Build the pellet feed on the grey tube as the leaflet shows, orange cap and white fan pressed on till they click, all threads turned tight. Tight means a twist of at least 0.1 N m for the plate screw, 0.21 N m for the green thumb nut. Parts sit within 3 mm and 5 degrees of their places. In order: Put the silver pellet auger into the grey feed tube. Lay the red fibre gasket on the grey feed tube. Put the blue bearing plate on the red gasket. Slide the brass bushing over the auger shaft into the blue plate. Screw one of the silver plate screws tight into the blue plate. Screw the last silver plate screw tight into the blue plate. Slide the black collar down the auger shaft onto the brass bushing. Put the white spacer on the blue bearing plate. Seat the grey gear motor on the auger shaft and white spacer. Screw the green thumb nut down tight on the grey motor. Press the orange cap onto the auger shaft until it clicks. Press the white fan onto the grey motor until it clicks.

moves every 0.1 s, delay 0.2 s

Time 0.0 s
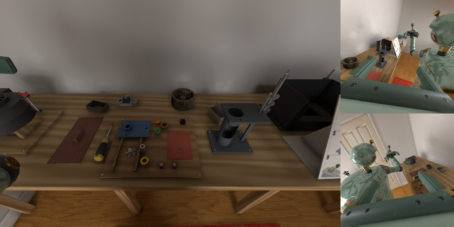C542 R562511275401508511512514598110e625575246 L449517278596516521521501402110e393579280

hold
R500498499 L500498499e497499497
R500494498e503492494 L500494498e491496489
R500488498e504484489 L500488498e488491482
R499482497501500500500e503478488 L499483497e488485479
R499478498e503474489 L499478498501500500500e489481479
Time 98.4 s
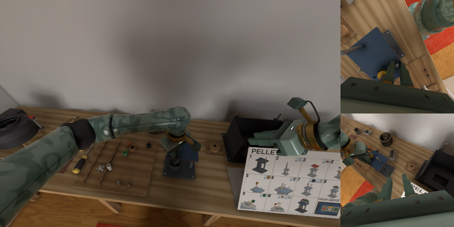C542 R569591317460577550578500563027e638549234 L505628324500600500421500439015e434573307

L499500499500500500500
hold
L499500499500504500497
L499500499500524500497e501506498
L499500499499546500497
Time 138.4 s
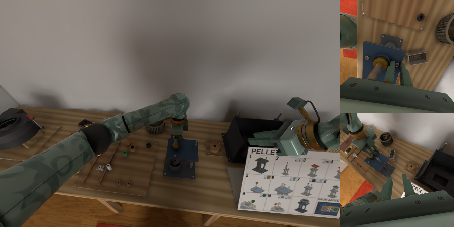C542 R569591317460577550578500563027e638549234 L507628344500600500498500600015e445576305

L500500499500442500500
L499499500500442500500
L499499500500442500500e498499501
L500500500500442500500
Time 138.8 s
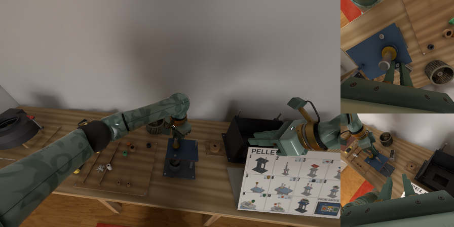C542 R569591317460577550578500563027e638549234 L507628344500600500423500564015e445574306

L500500499500442500500
L500499499501441500500
L500500500501442500500
L500500500500442500500
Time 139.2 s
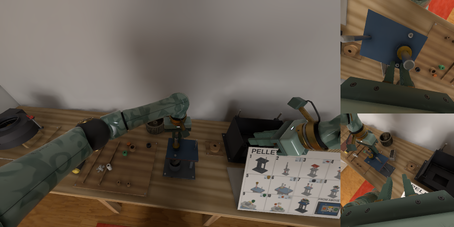C542 R569591317460577550578500563027e638549234 L506628344500600500402500483015e444573307

L499501500500446500500
L499500500500466500500
L500499499500487500500
L500499499
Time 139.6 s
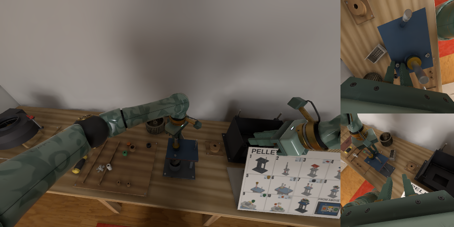C542 R569591317460577550578500563027e638549234 L506628344500600500443500418015e444571308

hold
L500500500500501500492
hold
hold
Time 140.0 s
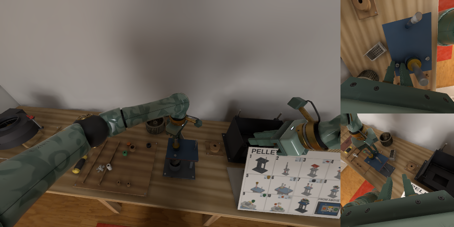C542 R569591317460577550578500563027e638549234 L506628344500600500448500415012e444570308

hold
L500500500500504500500
L500500500500524500500
L500500500500545500500
L500500500500555500500
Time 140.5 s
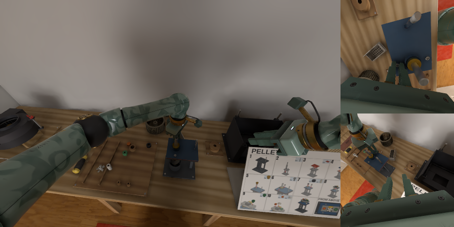C542 R569591317460577550578500563027e638549234 L506628344500600500446500416009e444570308

L500500500500558499500
L500500500499559499500
L500500500499559500500
L500500500500558500500
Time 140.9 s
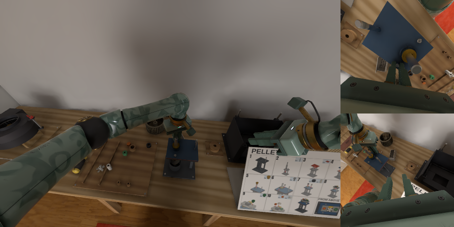C542 R569591317460577550578500563027e638549234 L506628344500600500403500475009e444572307

L499500500500558500500
L499500500500558500500e502507496
L499500500500558500500
L499500500500557500500
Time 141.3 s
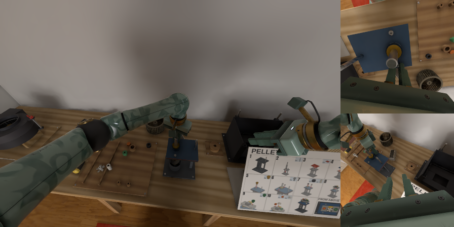C542 R569591317460577550578500563027e638549234 L506628344500600500418500557009e445574307

L499500500500558500500
L499500500500558500500
L499500500500558500500
L499500500500559500500
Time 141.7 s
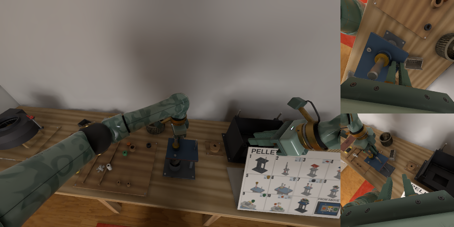C542 R569591317460577550578500563027e638549234 L506628344500600500490500600009e445576305

L499500500500558500500
L499500500500558500500
L499500501500558500500
L499500501500558500500
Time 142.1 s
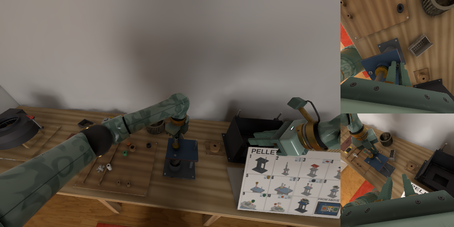C542 R569591317460577550578500563027e637549234 L506628344500600500569500572009e446577305

L499500501500558500500
L500500501500558500500
L500500501500558500500
L500500501500558499500
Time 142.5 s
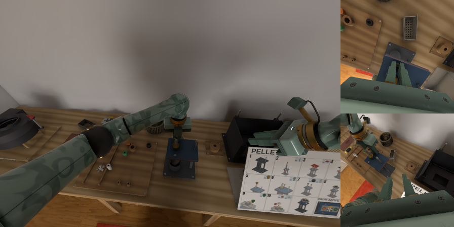C542 R569591317460577550578500563027e638549234 L506628344500600500600500495009e446578304

L500500501500558499500
L500500501500558500500
L500500501500554500500
L500500500500535500500
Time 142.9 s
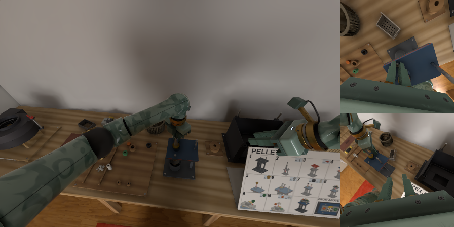C542 R569591317460577550578500563027e638549234 L506628344500600500561500421009e446579304

hold
hold
L500500500501500499500
hold
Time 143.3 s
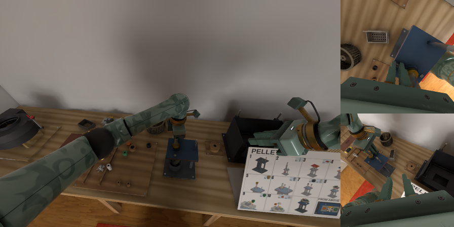C542 R569591317460577550578500563027e638549234 L506628344500600500514500401009e447579304

L500500500500500500500
hold
hold
L500500500500500500506
